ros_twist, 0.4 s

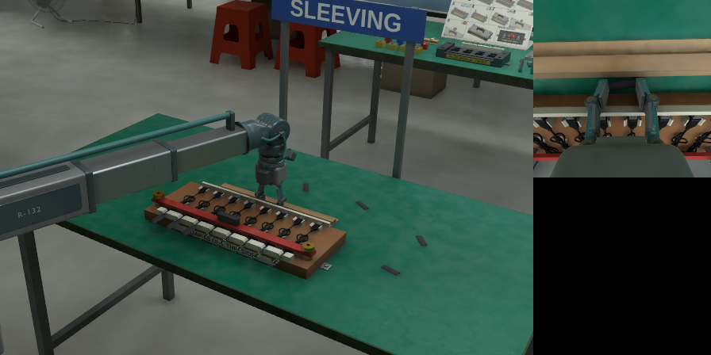R 848 225 15, 0 0 -100, 56 -83 0, 45. Base. Camera 186 -1218 903, 37 81 -45, 91 -41 1

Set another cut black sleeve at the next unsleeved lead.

twist: {linear: {x: 0.000, y: -0.001, z: 0.049}, angular: {x: 0.00, y: 0.00, z: 0.00}}
gripper: {position: 0.041}
cmd_vel: {linear: {x: 0.000, y: 0.000}, angular: {z: 0.000}}
